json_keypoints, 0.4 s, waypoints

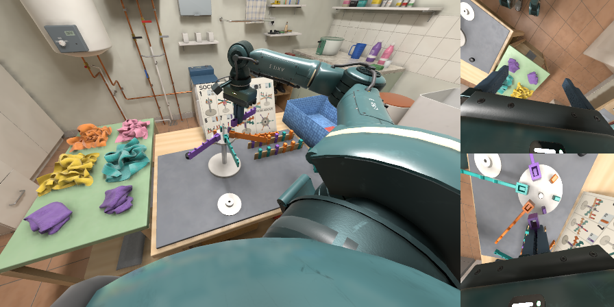R 444 -413 236, -1 0 -100, 100 7 -1, 4. L 387 229 506, 0 0 -100, 0 100 0, 110. Base. Head -42 44. Camera 91 -55 545, 53 -48 -69, -67 -74 0
{"right": {"points": [444.7, -413.1, 355.7, 432.2, -413.6, 235.7, 455.8, -412.0, 235.6]}, "left": {"points": [387.4, 228.5, 626.0, 387.4, 293.5, 506.0, 387.5, 163.5, 506.0]}, "base": [0.0, 0.0, 0.000], "head": [-0.732, 0.768]}

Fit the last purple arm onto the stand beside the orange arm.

{"right": {"points": [466.2, -406.6, 346.0, 456.1, -408.3, 226.1, 476.0, -406.2, 226.0]}, "left": {"points": [386.8, 228.3, 626.3, 386.7, 293.3, 506.3, 386.8, 163.3, 506.3]}, "base": [-0.2, 0.0, 0.000], "head": [-0.729, 0.767]}
